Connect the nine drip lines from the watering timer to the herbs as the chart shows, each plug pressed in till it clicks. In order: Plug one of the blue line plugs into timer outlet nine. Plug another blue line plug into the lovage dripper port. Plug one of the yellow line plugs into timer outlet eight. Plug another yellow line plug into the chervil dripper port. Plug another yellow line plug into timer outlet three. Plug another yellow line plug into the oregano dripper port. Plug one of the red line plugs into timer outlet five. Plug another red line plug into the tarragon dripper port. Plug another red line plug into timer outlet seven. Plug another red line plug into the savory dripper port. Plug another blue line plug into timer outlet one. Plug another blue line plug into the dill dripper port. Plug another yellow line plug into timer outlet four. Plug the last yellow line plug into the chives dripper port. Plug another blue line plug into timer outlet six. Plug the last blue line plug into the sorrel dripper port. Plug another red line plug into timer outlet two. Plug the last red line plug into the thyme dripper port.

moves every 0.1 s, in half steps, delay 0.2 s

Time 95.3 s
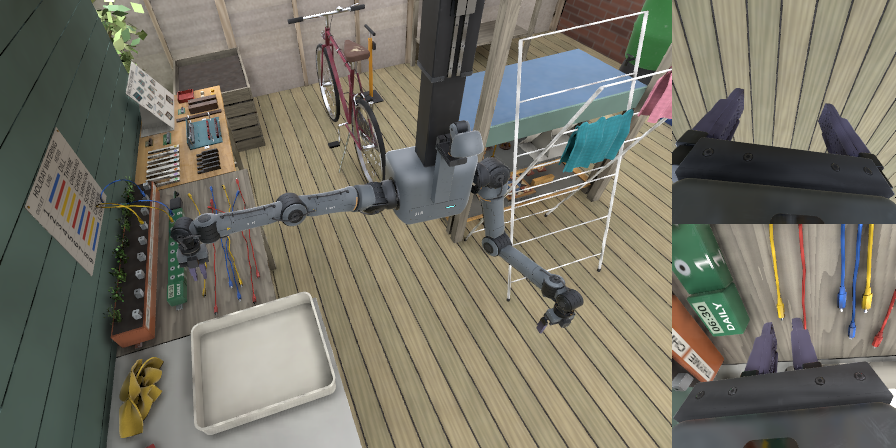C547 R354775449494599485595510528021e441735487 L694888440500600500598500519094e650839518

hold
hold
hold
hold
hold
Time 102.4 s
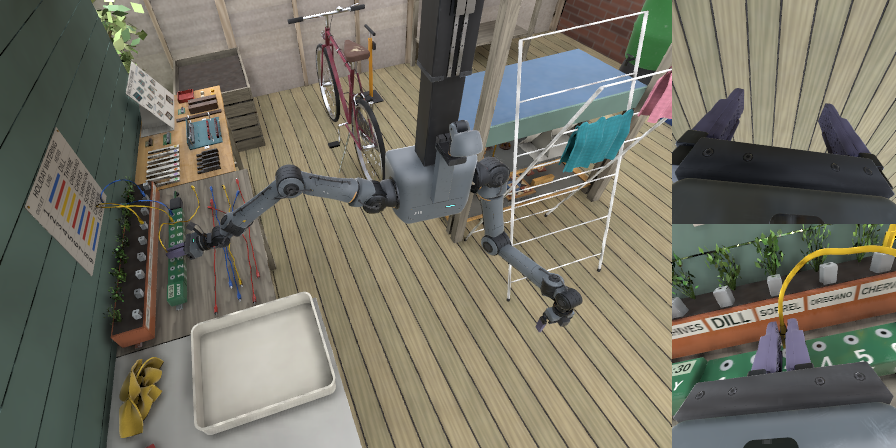C547 R313777478403516480480499598011e441720506 L694888439500600500598500519094e649839518

hold
hold
hold
hold
hold
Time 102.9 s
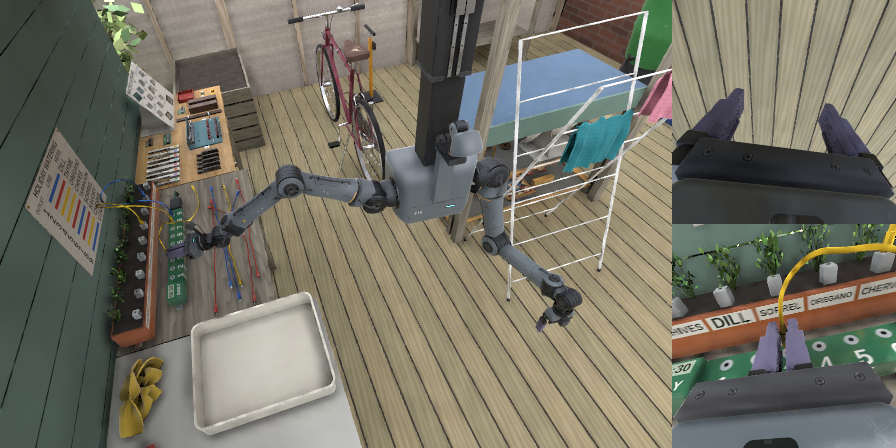C547 R313777478403516480480499598011e441720506 L694888439500600500598500519094e649839518

hold
hold
hold
hold
hold
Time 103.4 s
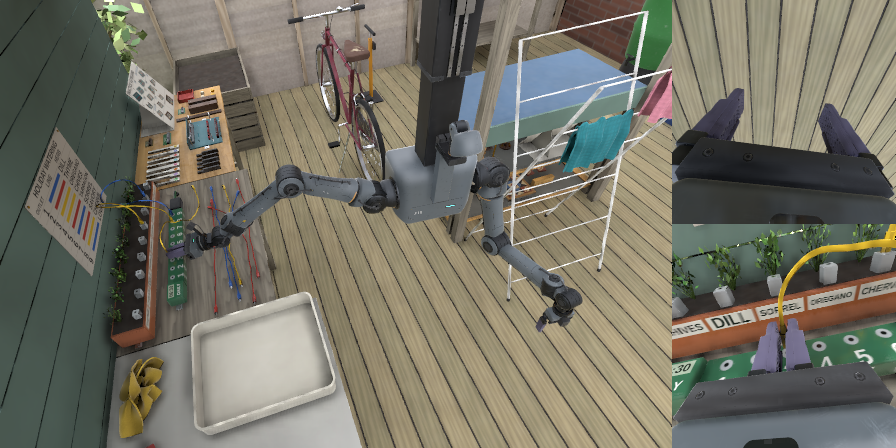C547 R313777478403516480480499598011e441720506 L694888439500600500598500519094e649839518

hold
hold
hold
hold
hold
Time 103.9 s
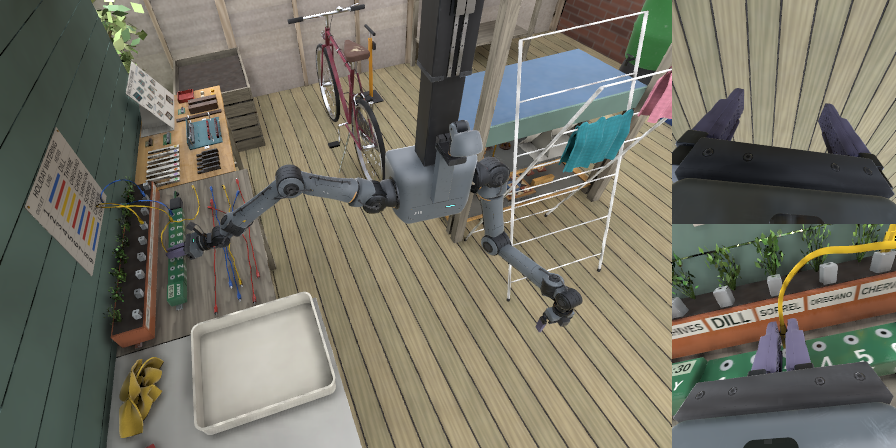C547 R313777478403516480480499598011e441720506 L694888439500600500598500519094e649839518

hold
hold
hold
hold
hold
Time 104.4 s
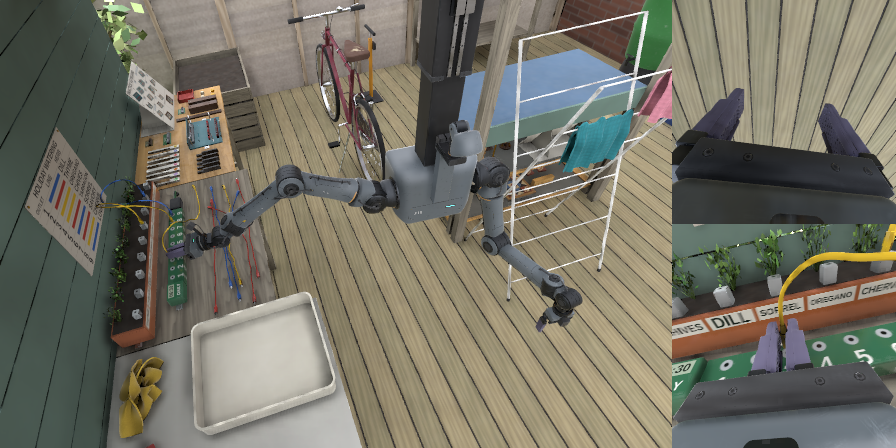C547 R313777478403516480480499598011e441720506 L694888439500600500598500519094e649839518

hold
hold
hold
hold
hold
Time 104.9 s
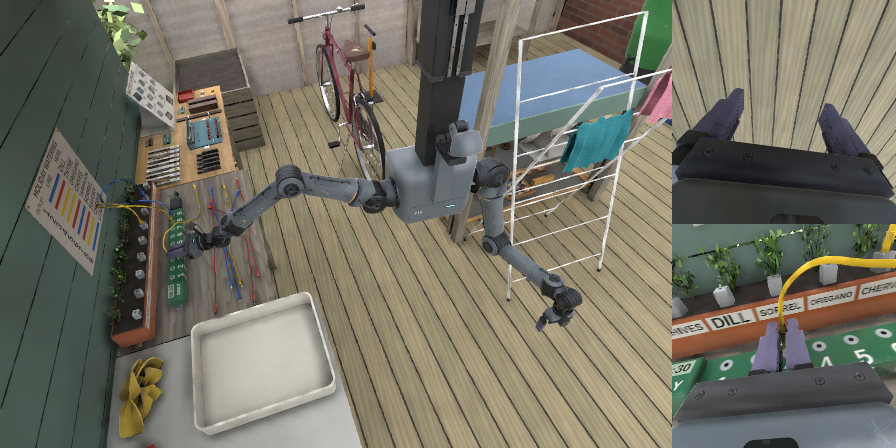C547 R313777478403516480480499598011e441720506 L694888439500600500598500519094e649839518

hold
hold
hold
hold
hold
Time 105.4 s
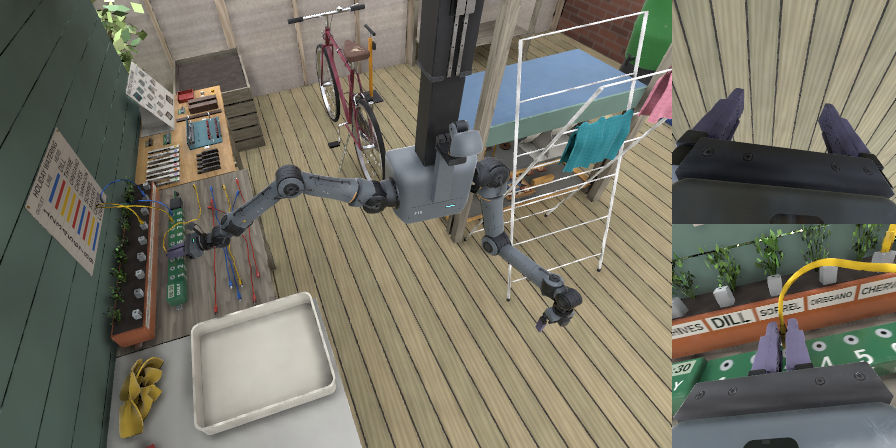C547 R313777478403516480480499598011e441720506 L694888439500600500598500519094e649839518

hold
hold
hold
hold
hold
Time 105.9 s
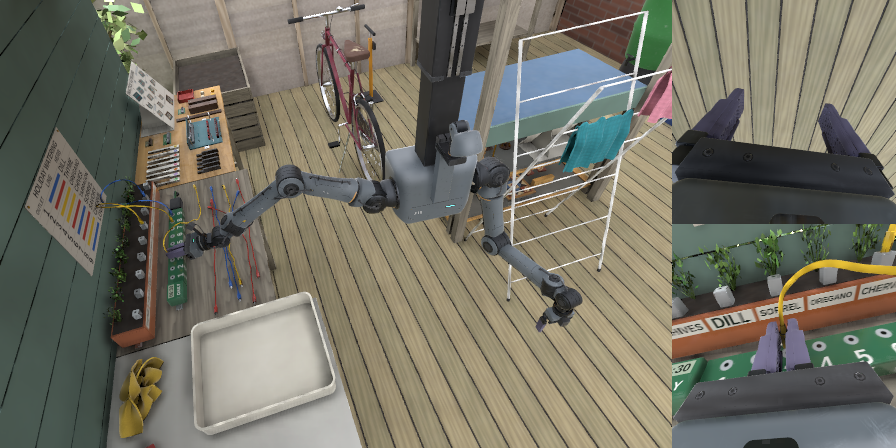C547 R313777478403516480480499598011e441720506 L694888439500600500598500519094e649839518

hold
hold
hold
hold
hold
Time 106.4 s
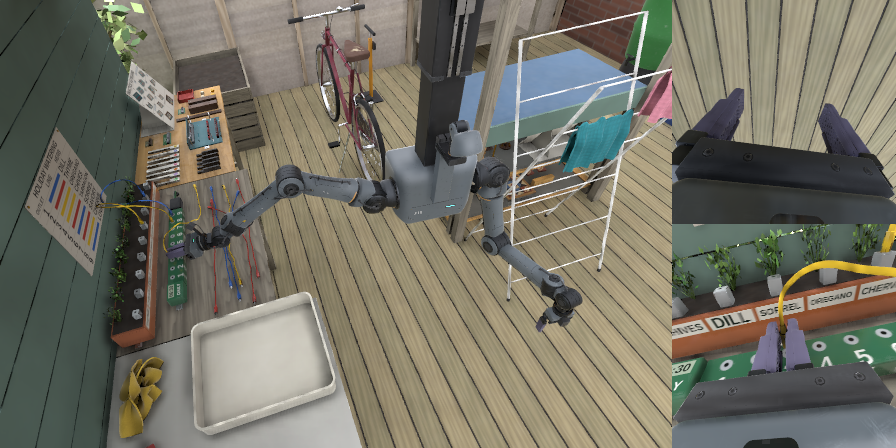C547 R313777478403516480480499598011e441720506 L694888439500600500598500519094e649839518

hold
hold
hold
hold
R500504498
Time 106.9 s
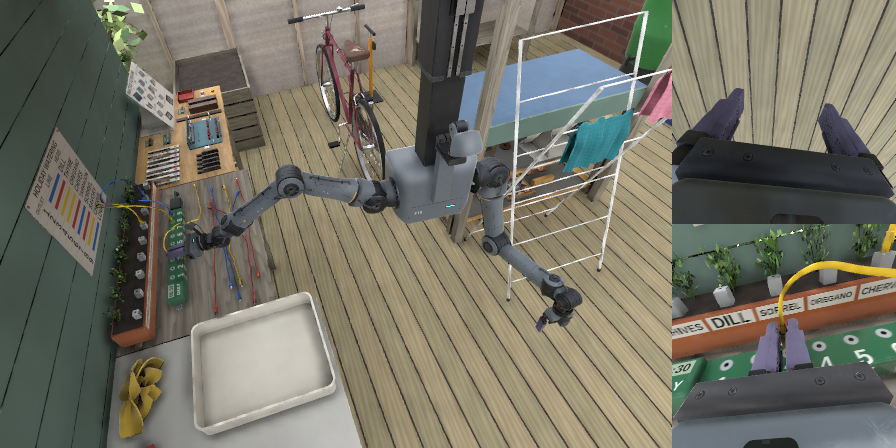C547 R313777478403516480480499598011e441720506 L694888439500600500598500519094e649839518

R500508498
R502508498
R502508500
R502516500
R502522500
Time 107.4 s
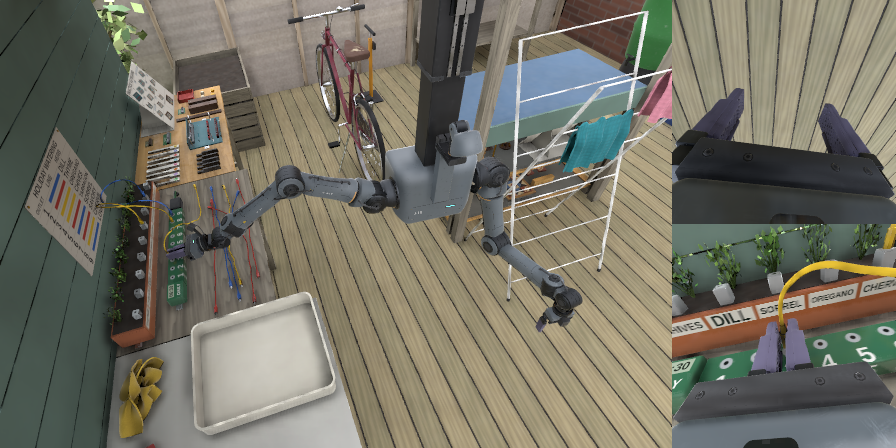C547 R313779478403515480480499598011e441721506 L694888439500600500598500519094e649839518

R504528502
R504532502
R506536501
R506532503
hold
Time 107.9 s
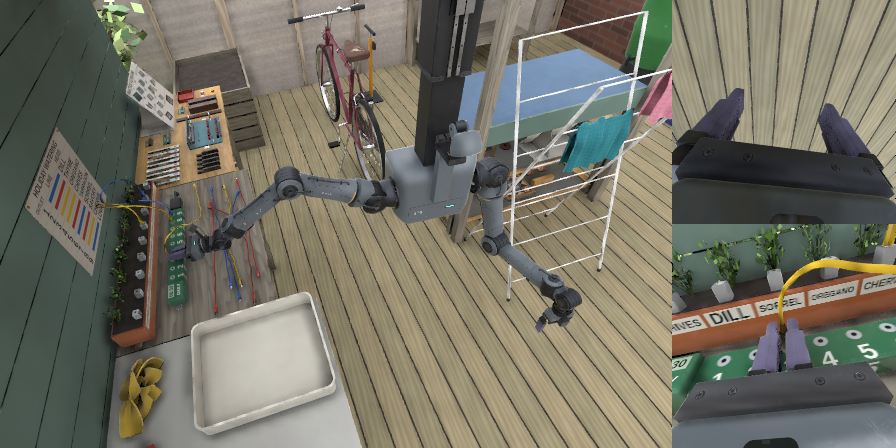C547 R313781478403513480480499598011e440722506 L693888439500600500598500519094e650839518

R506530503501500492500
hold
hold
R502518500502500496500
R500506500500500498510
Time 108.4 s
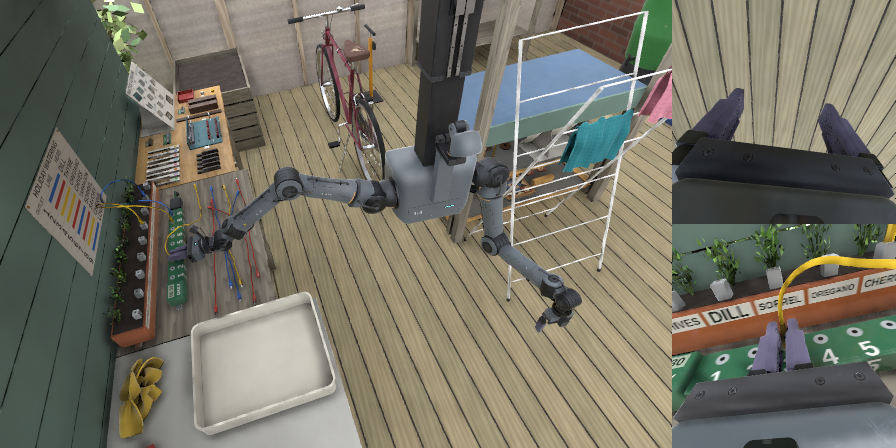C547 R313781478403512480480500598011e440723506 L693888439500600500598500520094e649839518

R500504502500500500500
hold
hold
R500496500
R508496501
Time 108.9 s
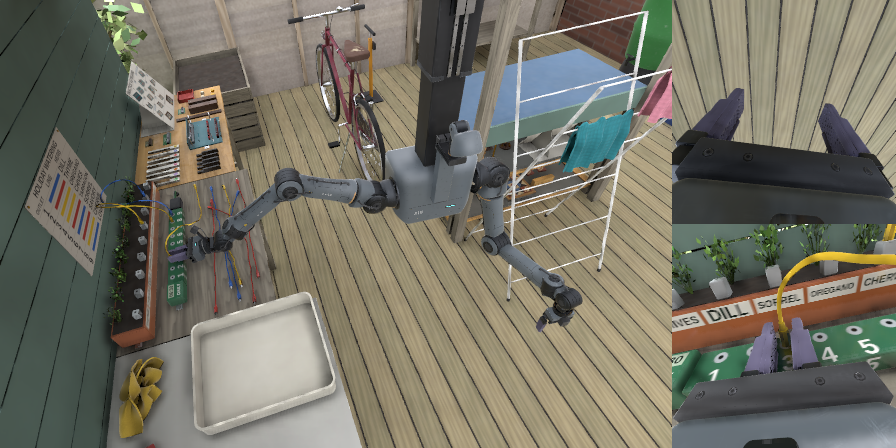C547 R313782478403512480480500598021e439723506 L694888440500600500598500519094e649839518

R518492502
R534476506e523458496
R545456509
R549430509
R545410511502500498500
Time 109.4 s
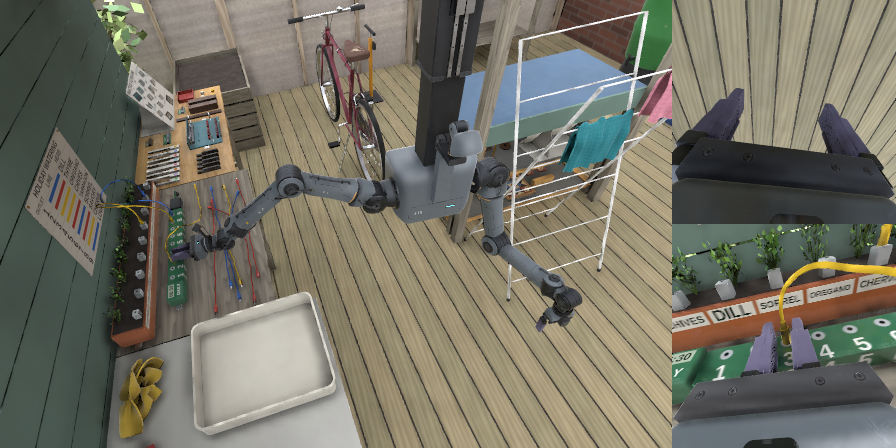C547 R319777479403512480480500598021e444714506 L694888440500600500598500520094e650839518

R535408514511496495500
R524424517521490490500
R516450522538484484500
R511474527550480479500
R509492533559476474500
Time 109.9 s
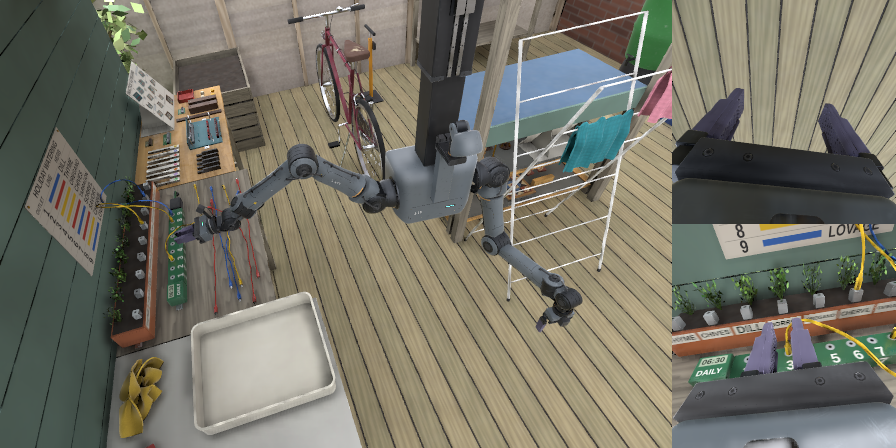C547 R329756483405520477474489596021e459697506 L694888440500600500598500519094e650839518

R508500539565474473500
R508504541565472473500
R510506541563470473500
R510506541559464472500
R510508541556458470500
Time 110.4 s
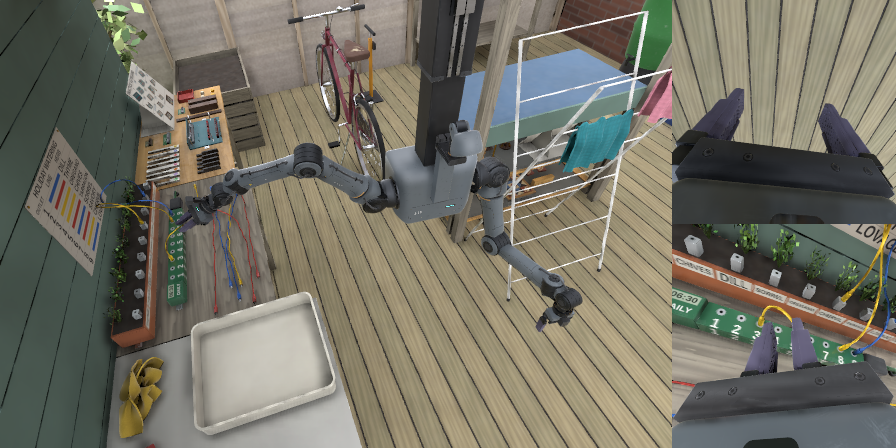C547 R331755493420555478446449567021e460697502 L694888439500600500598500519094e649839518

R512510539548452469500
R514510540544448468500
R514512542542446468500
R512512541540446468500
R510510539537450470500e441594566
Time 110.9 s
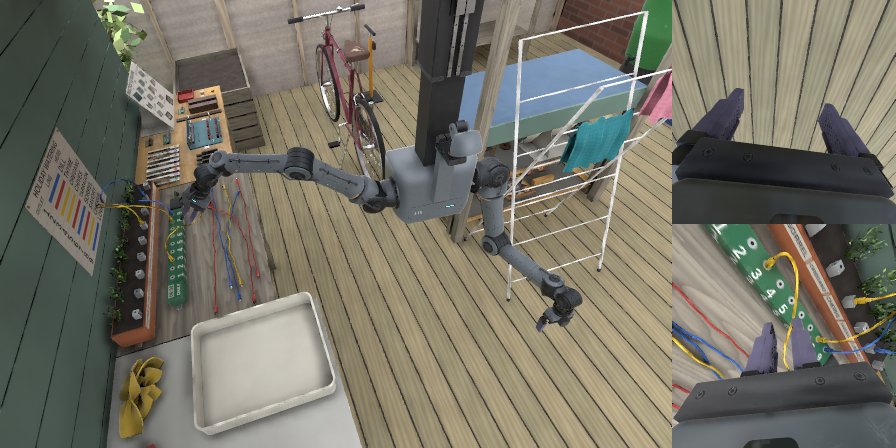C547 R335757504449584483414449507021e447708515 L694888440500600500598500519094e649839518

R510508535533456473500e450596533
R512504523522468478500e465576506
R507504513514480485500e481546490
R503502506e493518493
R500500502502498498500e498504496
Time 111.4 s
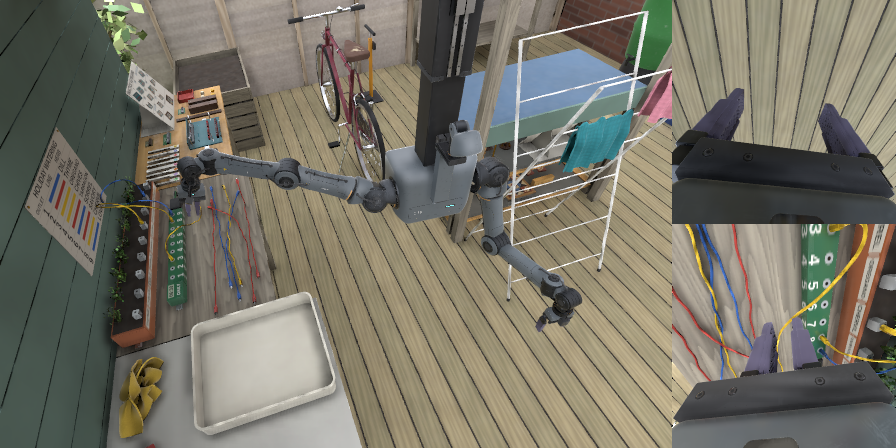C547 R337759513476597494412475459021e436729523 L694888440500600500598500520094e649839518

R500498502502500500500e500498498
R500500500
hold
B499500500
B494500500
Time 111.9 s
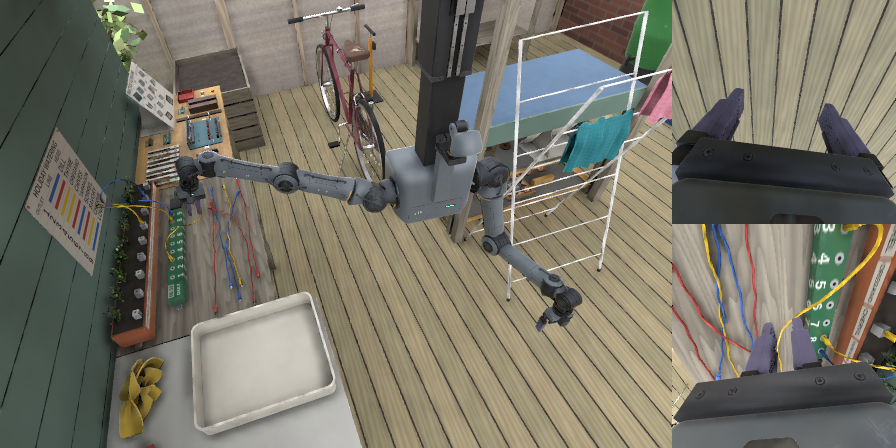C547 R338759514477597496413478456021e435730522 L694888440500600500598500519094e650839518

B485499500
B474497500
B464496500
B455496500
B448496500
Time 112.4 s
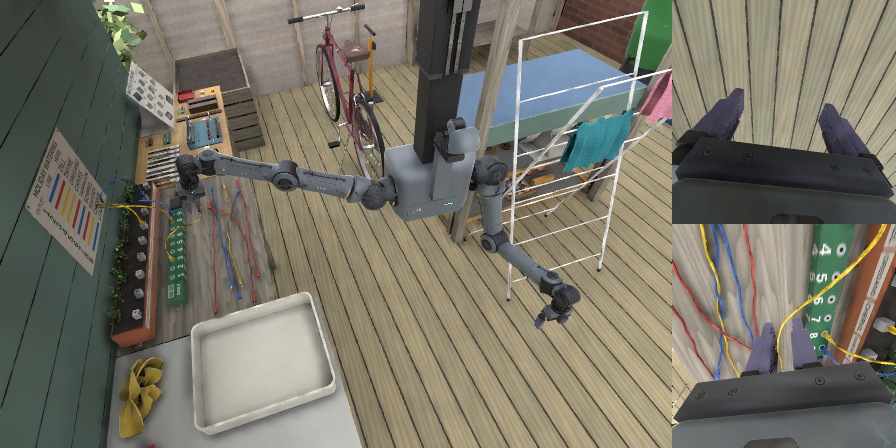C547 R335759524477597496413478457021e432730533 L691887449500600500598500520094e646839528

B442495500
B438494500
B436494500
B435494500
B436494500
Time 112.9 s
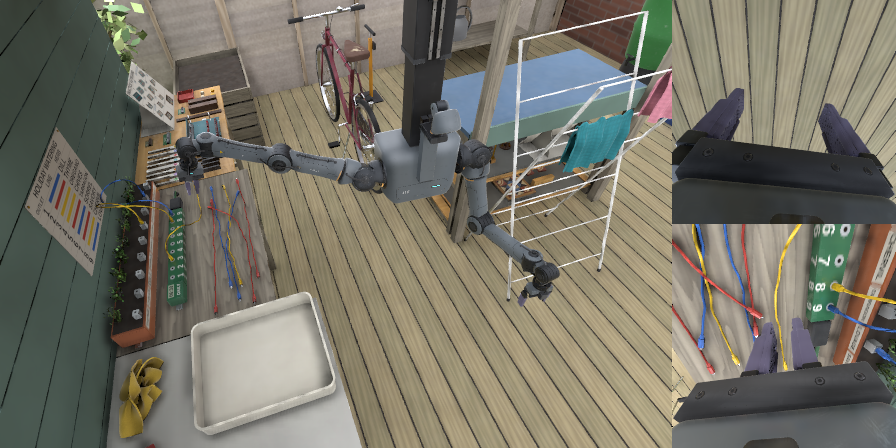C547 R325759555477597496413478457021e423730564 L682888481500600500598500520094e637839560

B439495500
B444495500
B450496500
B458496500
B467497500
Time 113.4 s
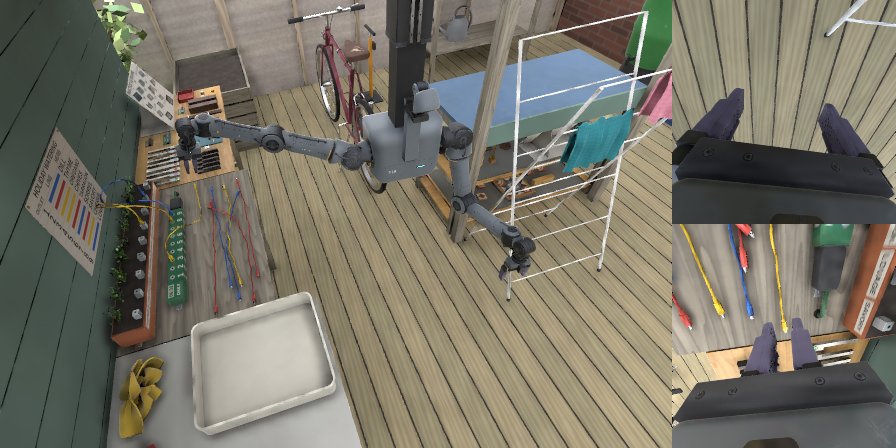C547 R316759588477597496413478457021e414730595 L672888513500600500598500520094e628839591

B477498500
B488499500
hold
hold
hold
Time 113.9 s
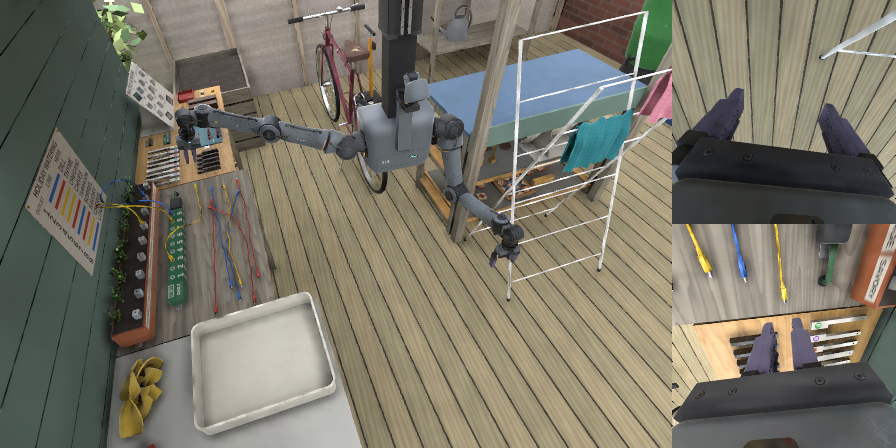C547 R313759598477597496413478457021e411730606 L669888524500600500598500519094e625839602

hold
hold
hold
hold
hold
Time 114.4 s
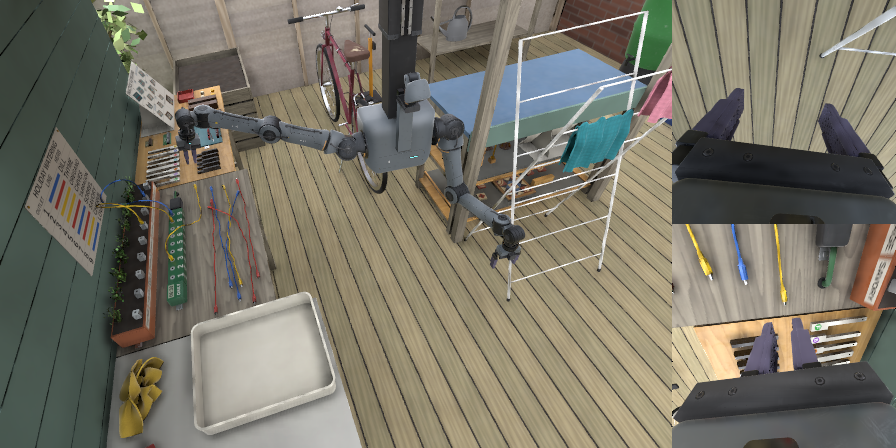C547 R313759598477597496413478457021e411730606 L669888523500600500598500519094e625839601

R496514498e502492498
R492532499e504488496
R488552499
R486566497
R488560495
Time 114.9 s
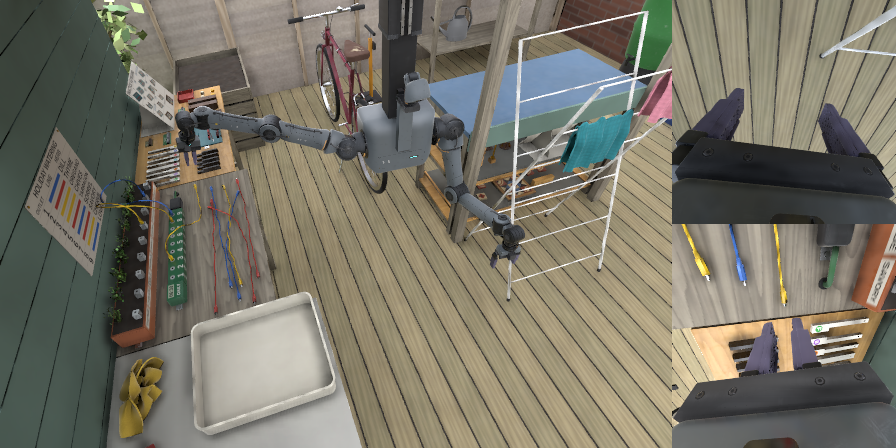C547 R312764597478597496413478457021e411729605 L669888523500600500598500520094e625839602

R490540497
R494518499
hold
hold
hold
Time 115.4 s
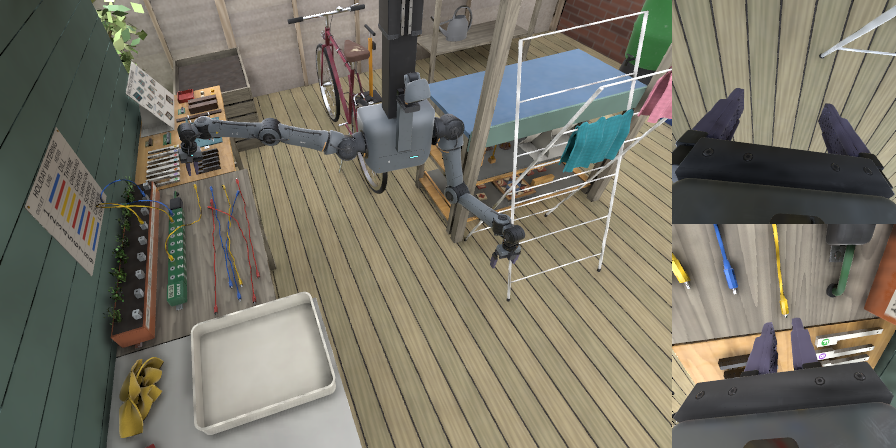C547 R309775596477597496413478457021e410732605 L669888523500600500598500519094e625839601

R498512496
R497528494
R493546491500502500500
R489558489
R489560489502502500500
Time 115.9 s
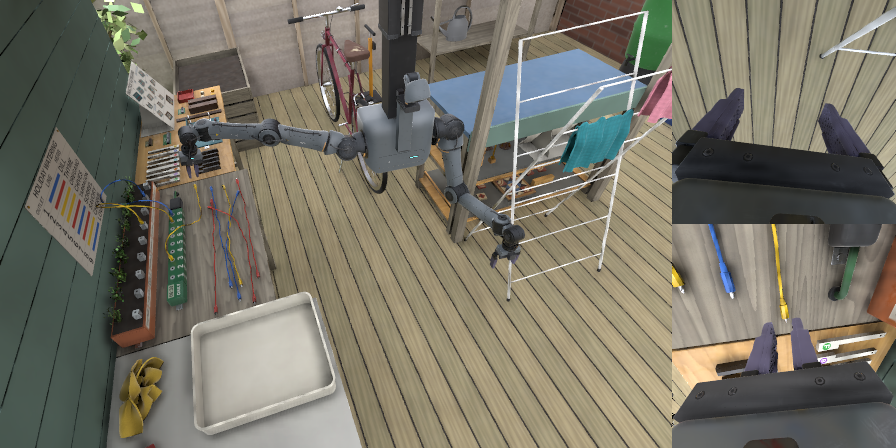C547 R308783595477597496412478457021e410734604 L669888523500600500598500519094e625839601

R491550491
R492538495
R494526497
R496516500
R496510502
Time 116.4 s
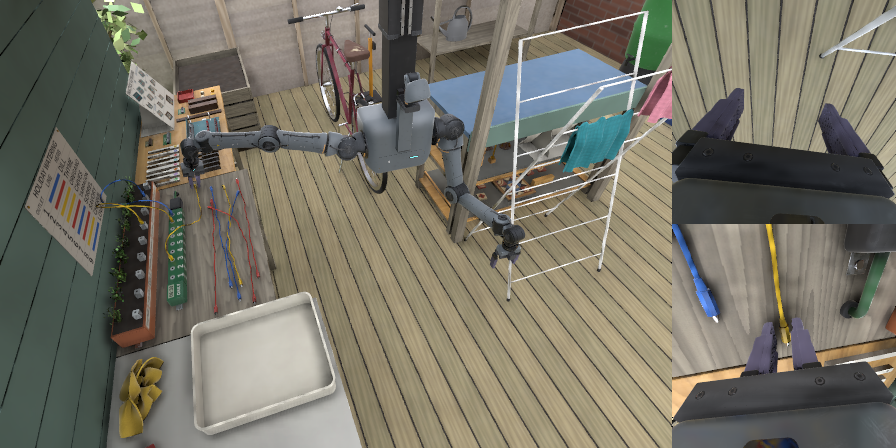C547 R306794593477597497412478458021e408740602 L669888523500600500598500520094e625839601

hold
R498508500500500502478
hold
hold
hold
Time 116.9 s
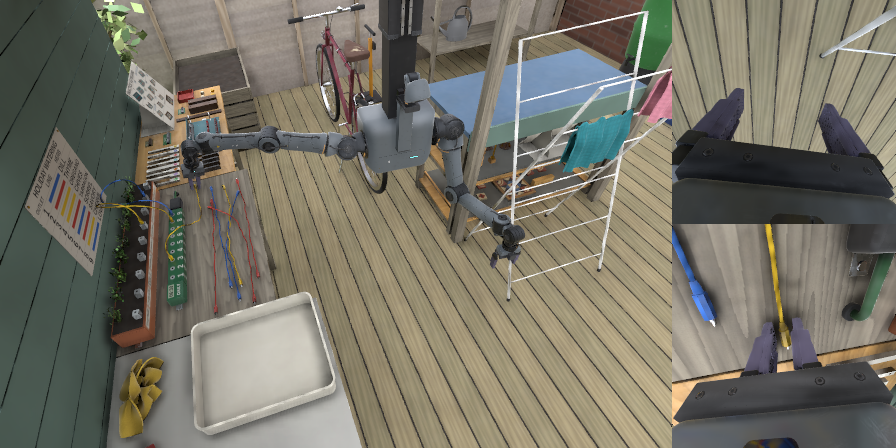C547 R306794593477597496412478458022e408740602 L669888523500600500598500519094e625839602

hold
hold
hold
hold
R500496500
R502484500500502500500
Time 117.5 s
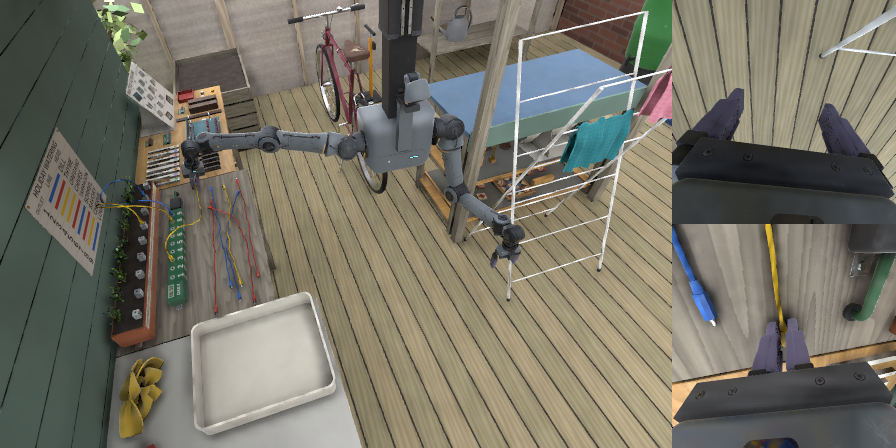C547 R306794593477597496412478458011e408740602 L669888523500600500598500519094e625839601

R502462498496506504500
R503446490489514507500
R494436481480528514500
R483436470469542523500
R474434461461552528500
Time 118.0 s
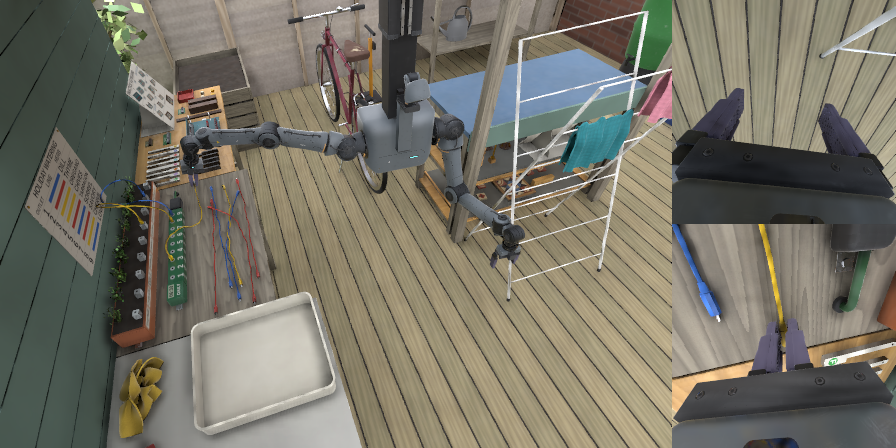C547 R306783591470595492409469471011e411730602 L669888523500600500598500519094e625839601

R470432459456558532500
R468432460454558533500
R468430460452556531500
R470430461447552529500
R470430461441546528500
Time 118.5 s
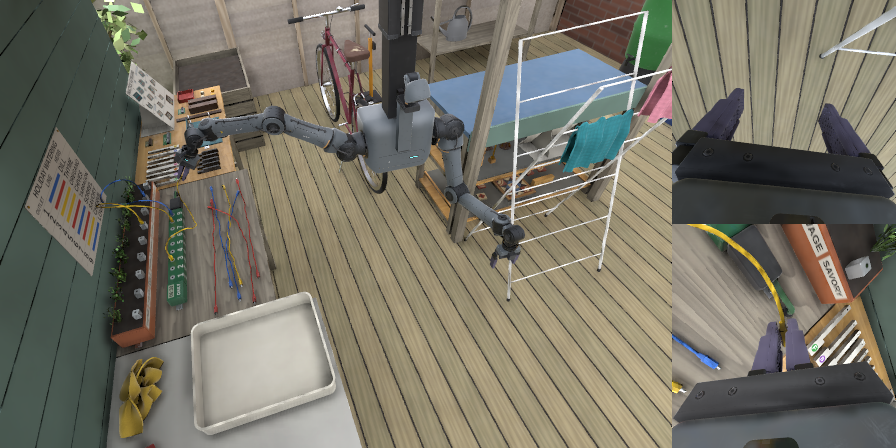C547 R299767581441578481421447530011e421711598 L669888523500600500598500519094e625839602

R470430461437540525500
R470430461433536525500
R470428463431532527500
R467434468433530525500
R458448479446526520500
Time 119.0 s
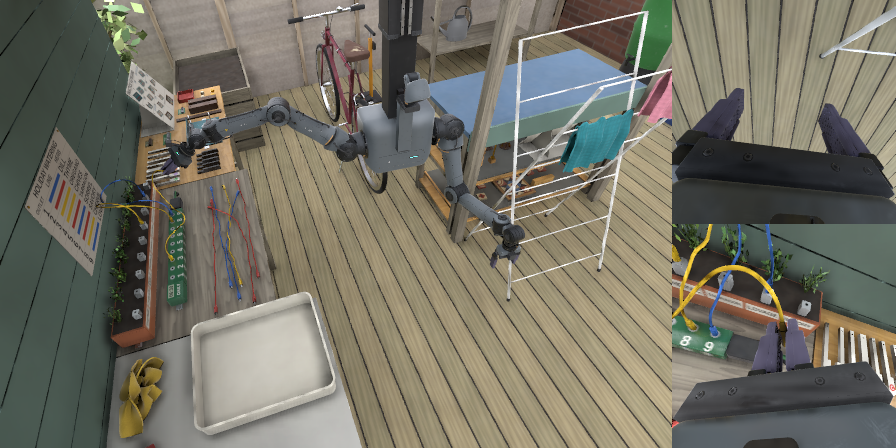C547 R291747570415546473456468584011e425706603 L669888523500600500598500520094e625839601

R451464491460520514500
R456480499477510510500
R465494504491504505500
R481502504498502502500
hold
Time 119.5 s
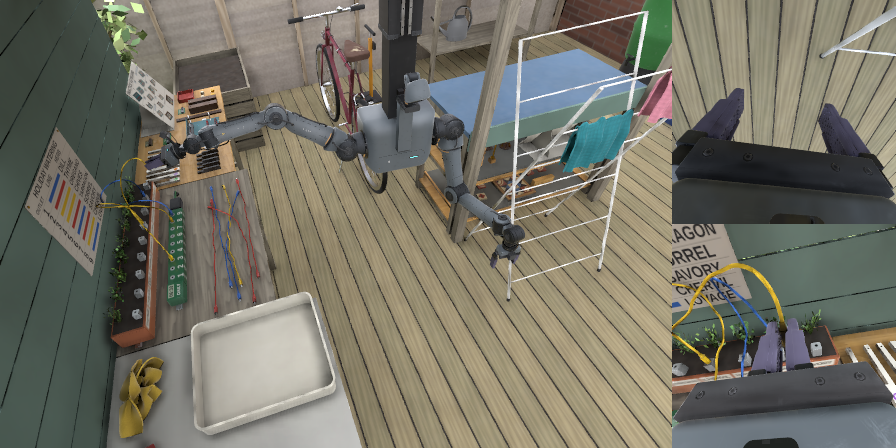C547 R278736566406523475475499597011e418715602 L669888523500600500598500519094e625839601

hold
R500500500
hold
B504501500
B514501500
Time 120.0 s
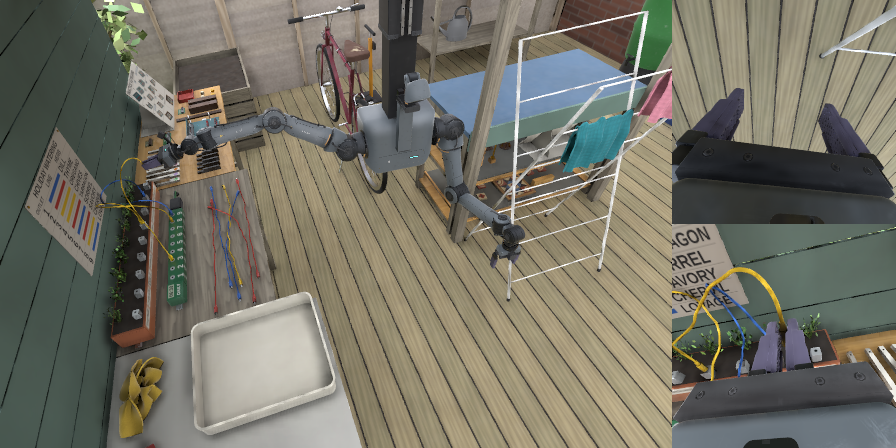C547 R278737567406522476475500597011e417716602 L669888523500600500598500519094e625839601

B528502500
B541504500
B551505500
B557505500
B560505500
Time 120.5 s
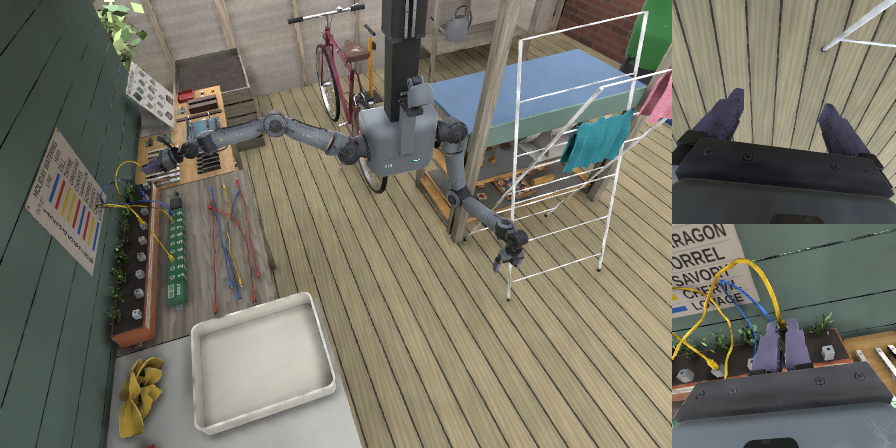C547 R281737554406522476475499597011e422716586 L673888510500600500598500519094e630839585

B559505500
B554505500
B546504500
B536503500
B524502500
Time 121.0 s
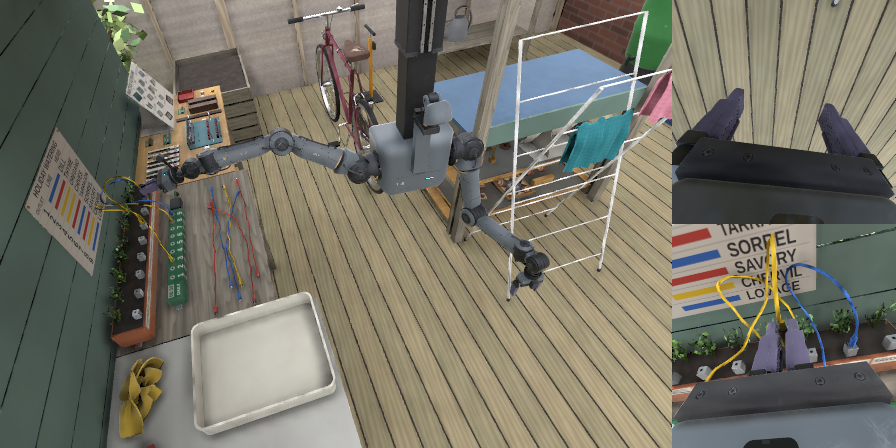C547 R291737520406522476475500597011e431716556 L683887475500600500598500519094e639839555

B510501500
hold
hold
B501500500
R499506490500500502500
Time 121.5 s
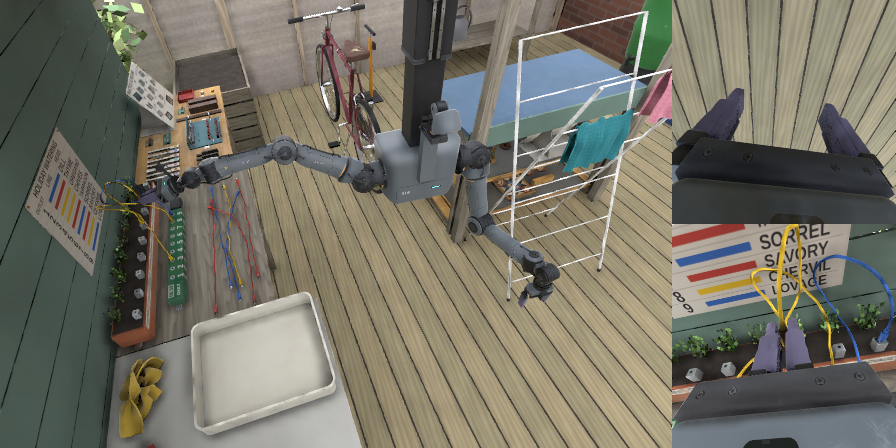C547 R293737514406522476475500597011e432716550 L685888471500600500598500519094e640839549

R499516474498500504500
R493532457497500508500
R486550440496500516500
R479562429496500518500
R473566431496500516500
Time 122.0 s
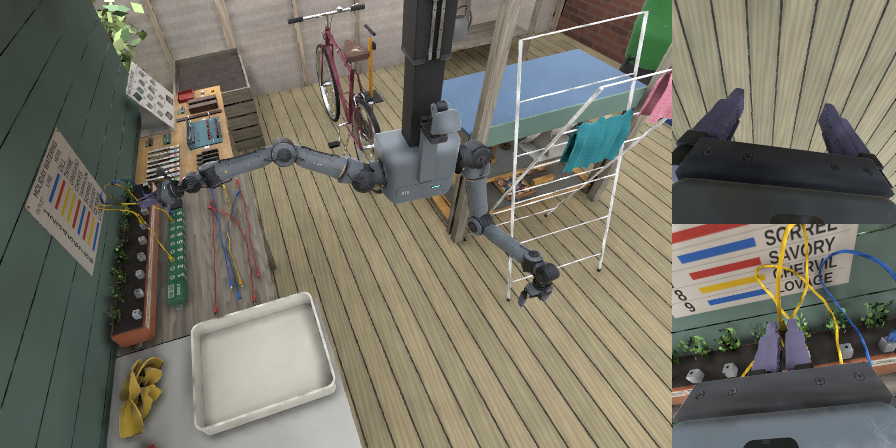C547 R291743505404516475475500597011e430722545 L685888470500600500598500520094e640839549

R473560447497500512500
R477548471
R481534492
R490522499
R498512500
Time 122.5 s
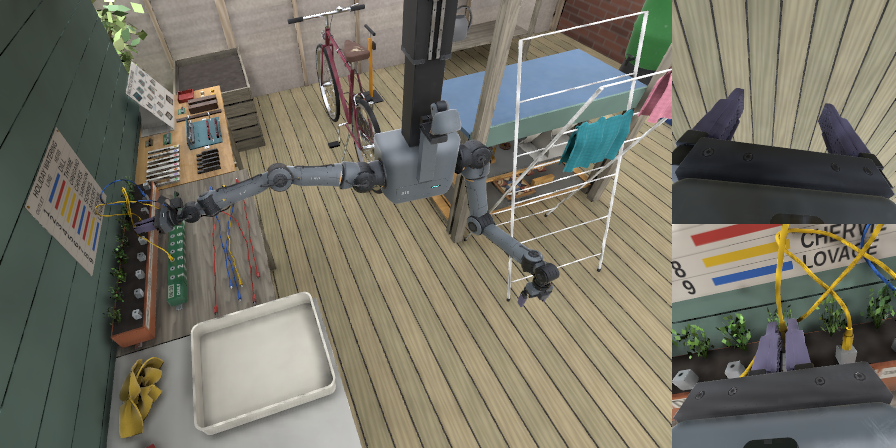C547 R285757494403507475475500597011e424744534 L685888470500600500598500519094e640839549

hold
hold
R500500500
hold
R500502500
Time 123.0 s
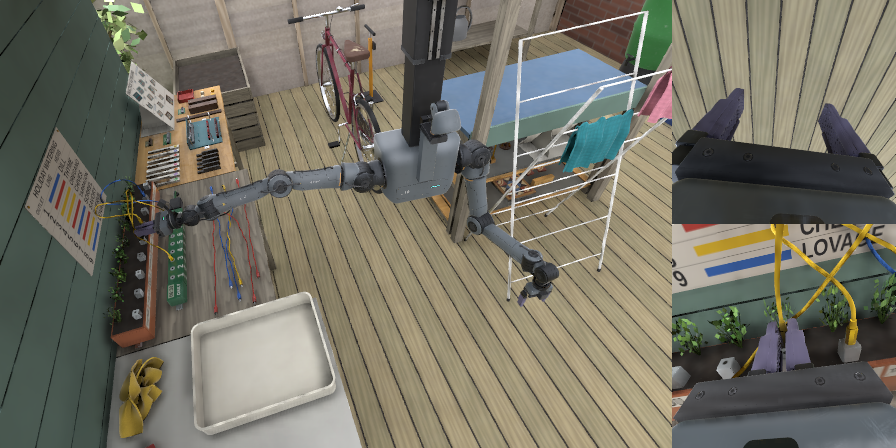C547 R285760494403507475475500597011e424746534 L685888470500600500598500520094e640839549

R503506494
R503510492
R502508496
R502510500
R502518502
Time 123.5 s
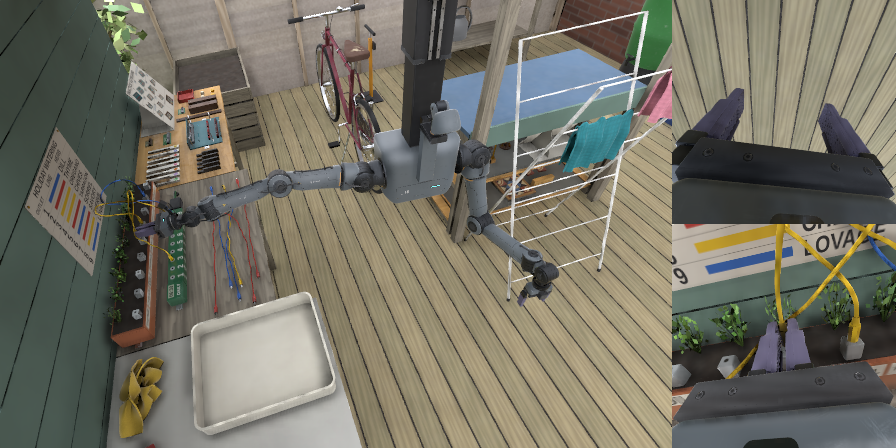C547 R285761493403507475475500597011e424745534 L685888470500600500598500520094e640839549

R504526502
R506534503
R506540503
R508542503
R508536503
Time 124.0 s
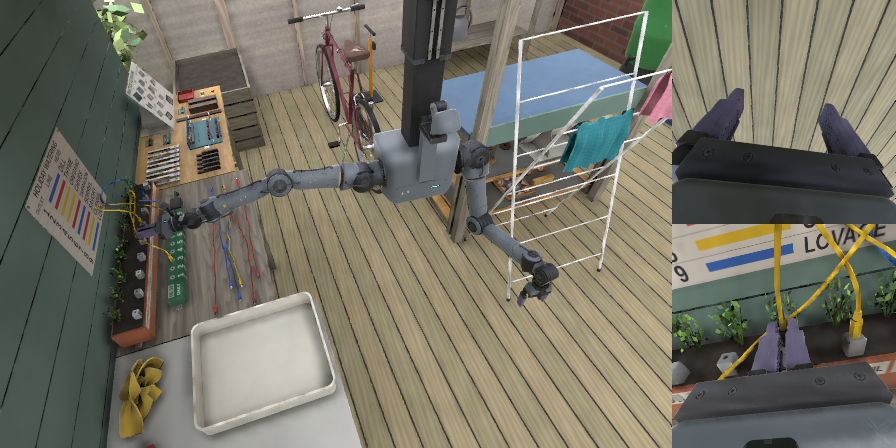C547 R285763493403504475475500597011e424745535 L684888470500600500598500520094e640839549

hold
hold
R504522504502500496500
R500508504502500498510
R500506504
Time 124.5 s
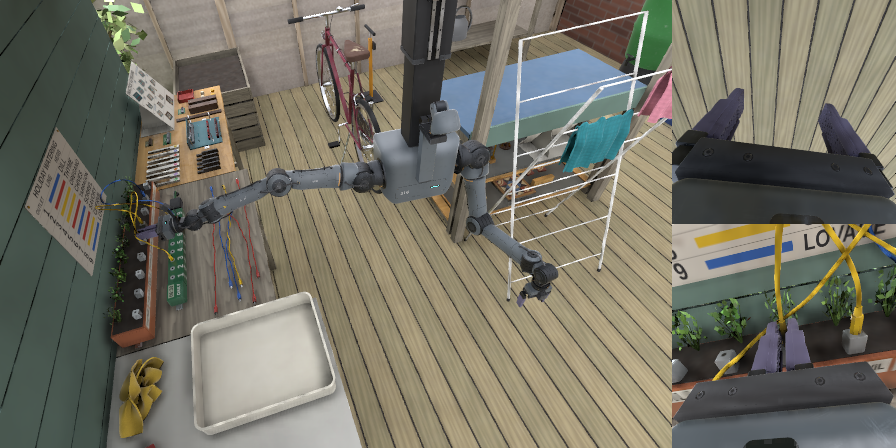C547 R285763493403503475475500597011e424745535 L684888470500600500598500520094e640839549

hold
R500504504
hold
hold
hold
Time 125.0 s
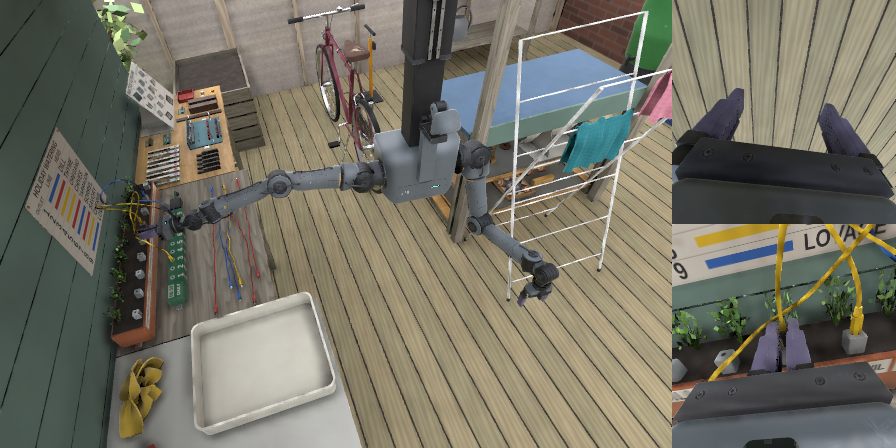C547 R285763493403504475475500597021e424747535 L685888470500600500598500519094e640839549

R506496501
R518490504
R533474510
R549460515502500500500
R556452522510496497500
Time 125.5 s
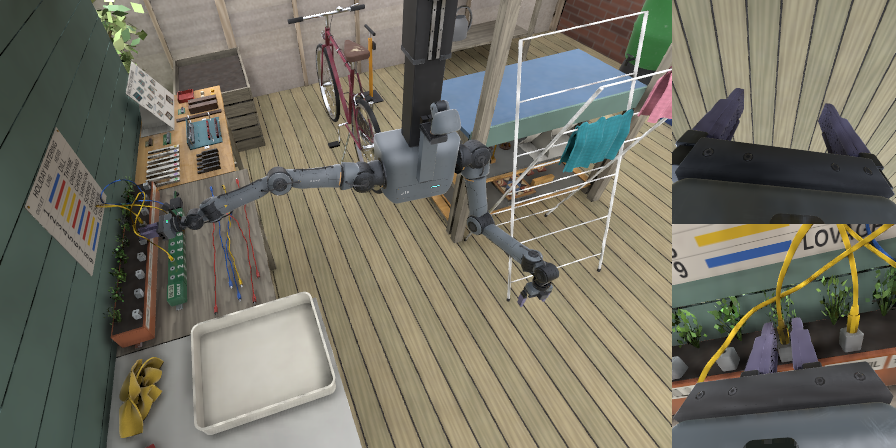C547 R289761494403504475475500597021e425736538 L685888470500600500598500519094e640839549

R557454528525492493500
R549468535541488488500
R540488540556482484500
R535502548568478481500
R533508552573478480500
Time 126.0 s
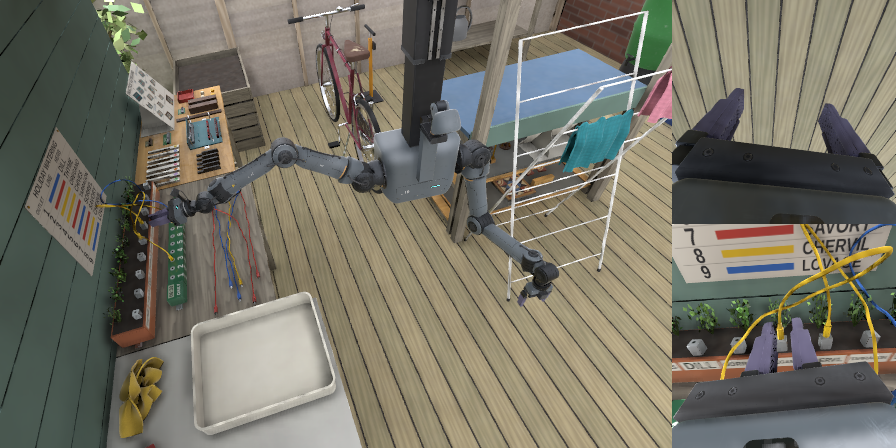C547 R303752503407520470465473590021e437711544 L685888470500600500598500519094e640839549

R533510552573478480500
R533512552573478480500
R532512556571476479500
R534512556569474479500
R534516554565468479500
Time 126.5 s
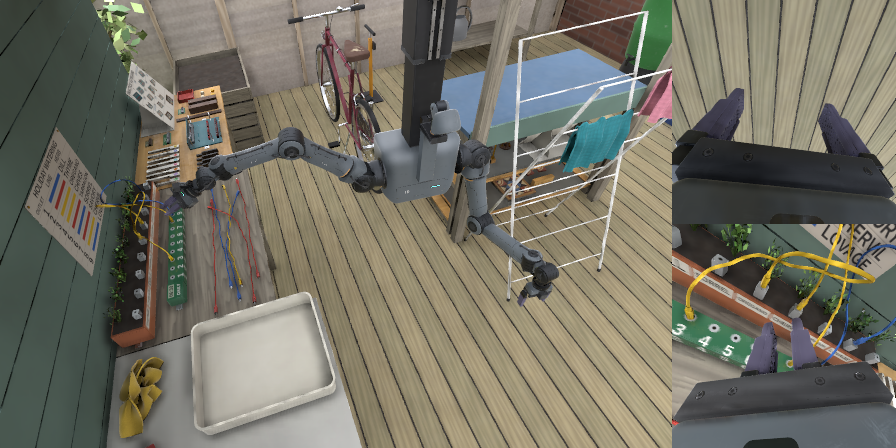C547 R312754516418552476443435551021e444703537 L685888470500600500598500520094e640839549

R534524554559460476500
R534532554551452471500
R537538552544446468500
R537540552542444468500
R539540552540442468500
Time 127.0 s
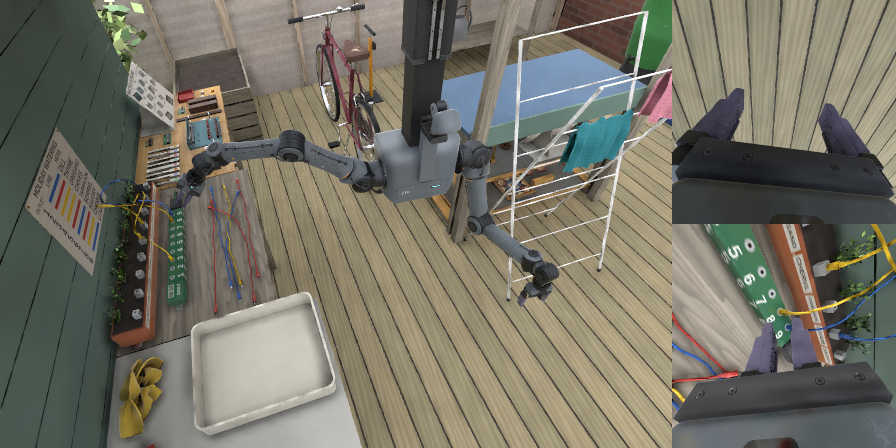C547 R321760531440579486422439486021e441706539 L685888470500600500598500520094e640839549

R539542552540442466500
R536540554540442468500
R535536552537446470500
R531530546533454473500
R521524532524466480500
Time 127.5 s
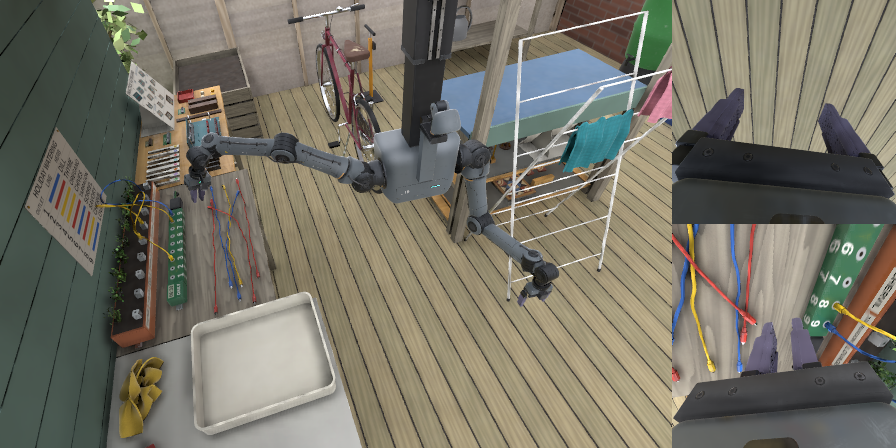C547 R333772548475597499438484423021e432718550 L685888470500600500598500519094e640839549

R512516519515480488500
R507508509507490493500
R502502502502498498500
hold
hold
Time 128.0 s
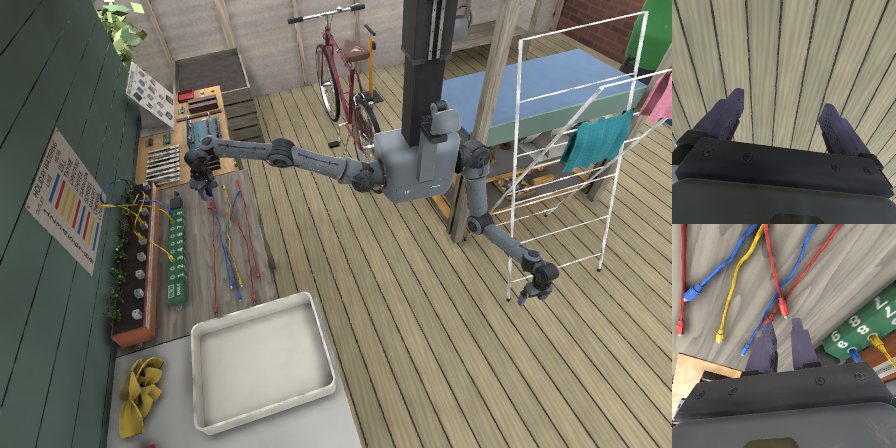C547 R336775554485599509452501412021e429723552 L685888470500600500598500520094e640839549

R500510498
R500524500498498498500
R500542500498496496500
R500554500498496496500
R500556500498498496500
